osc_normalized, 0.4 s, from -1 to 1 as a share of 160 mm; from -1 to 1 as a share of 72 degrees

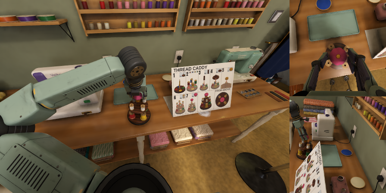R 625 -79 181, 41 -10 -91, -23 -97 0, 58. Base. Camera 236 -20 536, 71 -18 -68, -25 -97 0

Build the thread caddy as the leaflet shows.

[-0.095, 0.017, 0.418, 0.000, 0.000, 0.000, -0.75, 0.000, 0.000, 0.000]
